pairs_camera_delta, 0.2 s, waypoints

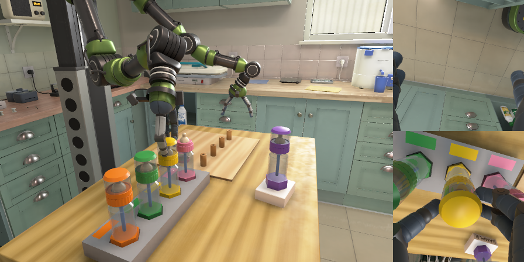R -71 35 623, 4 93 36, 11 -36 93, 38, tips 0 -27 144, 12 28 146, -12 28 146. L 210 -93 1348, 2 94 33, -96 -7 26, 126, tips 0 75 145, 12 -74 147, -12 -74 147. Base. Camera 1262, -2 -94 -33

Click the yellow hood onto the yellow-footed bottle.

R: position x=+0 y=+9 z=+5 rotation rx=+0.7 ry=-0.1 rz=+0.3 grip=-15 thumb thumb_x=+0 thumb_y=+30 thumb_z=-12 index index_x=+0 index_y=-24 index_z=-8 middle middle_x=+0 middle_y=-24 middle_z=-8 | L: position x=+1 y=+1 z=-1 rotation rx=+0.2 ry=+0.0 rz=+0.1 | base forward=+0 left=+0 turn_left=+0.0
